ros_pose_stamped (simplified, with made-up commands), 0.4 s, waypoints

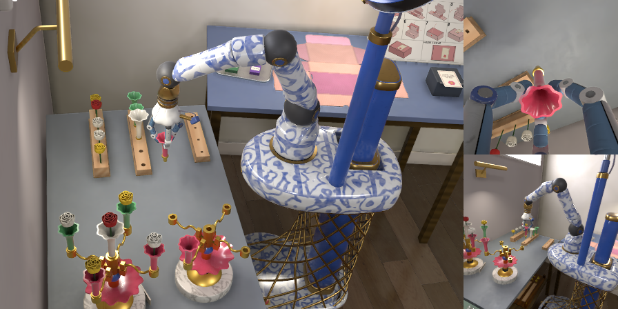R 482 62 216, 3 0 -100, 77 64 2, 24, tips 0 -21 145, 17 10 146, -18 10 146. Base. Camera 465 1489 1489, -10 -73 -68, -99 5 10
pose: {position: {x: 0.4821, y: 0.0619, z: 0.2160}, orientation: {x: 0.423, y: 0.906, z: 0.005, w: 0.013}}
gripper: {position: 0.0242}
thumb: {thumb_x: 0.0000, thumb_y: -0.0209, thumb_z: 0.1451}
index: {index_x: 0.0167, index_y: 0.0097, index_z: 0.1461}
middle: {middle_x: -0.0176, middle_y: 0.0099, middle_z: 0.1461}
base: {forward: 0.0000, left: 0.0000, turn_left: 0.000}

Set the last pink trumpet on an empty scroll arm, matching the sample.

pose: {position: {x: 0.4139, y: 0.1859, z: 0.2616}, orientation: {x: 0.423, y: 0.906, z: 0.010, w: 0.017}}
gripper: {position: 0.0093}
thumb: {thumb_x: 0.0000, thumb_y: -0.0192, thumb_z: 0.1449}
index: {index_x: 0.0087, index_y: 0.0067, index_z: 0.1421}
middle: {middle_x: -0.0113, middle_y: 0.0080, middle_z: 0.1434}
